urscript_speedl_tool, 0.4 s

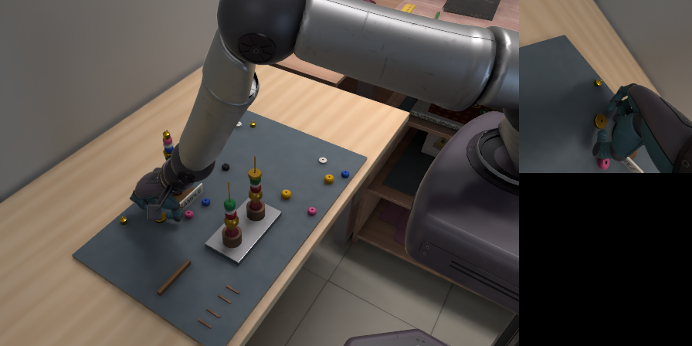R -215 733 653, 6 99 13, -91 0 41, 21, tips 16 22 106, 17 72 108, 6 43 74, -10 41 66, -21 39 60. Base. Camera 1512, 0 68 73, 100 1 0

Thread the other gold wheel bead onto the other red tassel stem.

speedl(in_tool([0.002, 0.002, 0.019, 0.00, 0.00, 0.00]), a=5)
rq_move(222)
set_thumb([0.001, 0.009, 0.001])
set_index([0.001, -0.015, 0.003])
set_middle([-0.003, -0.001, 0.001])
set_ring([0.000, 0.000, 0.000])
set_little([0.000, 0.000, 0.000])
set_base([0.000, 0.000, 0.000])
